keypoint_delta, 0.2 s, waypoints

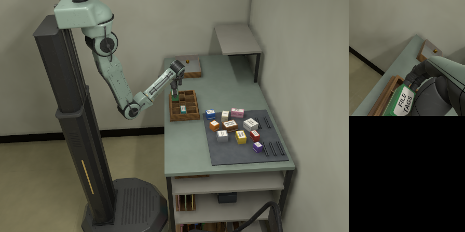R -53 1070 1638, 0 100 0, -5 0 100, 68, tips 20 9 149, 31 96 150, 8 96 150, -14 52 67. Base. Camera 1178, -3 61 79, 100 5 0

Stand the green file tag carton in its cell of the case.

R496500501504500517504500487t501508500i499497500m500496499r500499500 B500500500
